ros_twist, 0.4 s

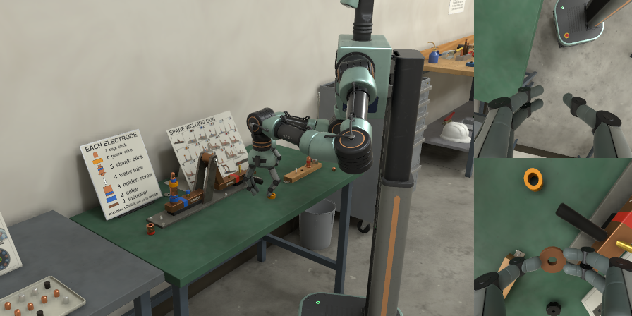R 414 -257 89, -1 0 -100, 100 7 -1, 29, tips 0 -24 129, 12 22 131, -12 21 131. L 344 364 260, -1 -2 -100, -97 25 1, 29, tips 0 24 145, 12 -22 146, -12 -22 146. Base. Camera 137 1819 940, 18 -92 -36, -98 -19 -1

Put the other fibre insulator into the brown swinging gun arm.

right_twist: {linear: {x: 0.209, y: 0.027, z: 0.051}, angular: {x: 0.00, y: 0.01, z: -0.60}}
right_gripper: {position: 0.014}
right_thumb: {thumb_x: 0.000, thumb_y: 0.000, thumb_z: 0.000}
right_index: {index_x: 0.000, index_y: 0.000, index_z: 0.000}
right_middle: {middle_x: 0.000, middle_y: 0.000, middle_z: 0.000}
left_twist: {linear: {x: 0.000, y: 0.000, z: 0.000}, angular: {x: 0.00, y: 0.00, z: 0.00}}
left_gripper: {position: 0.029}
left_thumb: {thumb_x: 0.000, thumb_y: 0.000, thumb_z: 0.000}
left_index: {index_x: 0.000, index_y: 0.000, index_z: 0.000}
left_middle: {middle_x: 0.000, middle_y: 0.000, middle_z: 0.000}
cmd_vel: {linear: {x: 0.000, y: 0.000}, angular: {z: 0.000}}
